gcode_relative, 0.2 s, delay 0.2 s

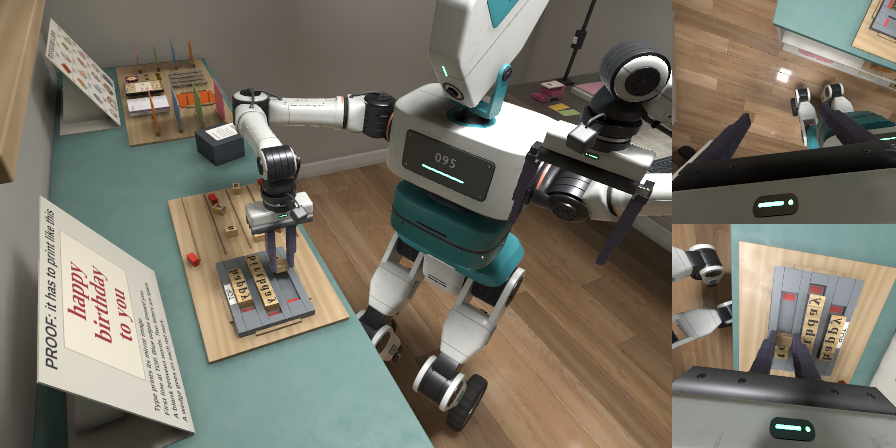R 430 -204 71, 0 0 -100, 90 -44 0, 29. L 280 265 335, 0 0 -100, 0 -100 0, 128. Base. Camera 928 330 779, -61 -48 -63, -64 76 5

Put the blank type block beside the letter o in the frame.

T1 G91 G1 X-0.1 Y-1.1 Z-11.0 A0.0 B0.0 C0.0 S0.8
